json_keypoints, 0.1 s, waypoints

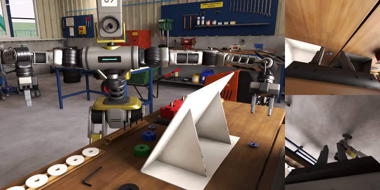R 329 -332 132, 1 0 -100, -89 -45 -1, 28. L 359 667 90, 43 -25 -86, 50 87 0, 52. Base. Camera 1310 207 412, -97 -3 -25, -3 100 -2
{"right": {"points": [328.7, -332.1, 251.6, 350.8, -320.7, 131.8, 308.1, -342.4, 131.4]}, "left": {"points": [307.2, 697.2, 194.0, 377.1, 697.8, 90.2, 341.4, 635.8, 90.4]}, "base": [0.0, 0.0, 0.000]}

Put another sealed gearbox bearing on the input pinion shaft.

{"right": {"points": [328.2, -331.8, 251.9, 350.1, -320.3, 132.0, 307.7, -342.4, 131.7]}, "left": {"points": [306.2, 698.1, 194.3, 375.4, 698.8, 89.9, 339.2, 637.1, 90.0]}, "base": [0.4, 0.0, -0.063]}
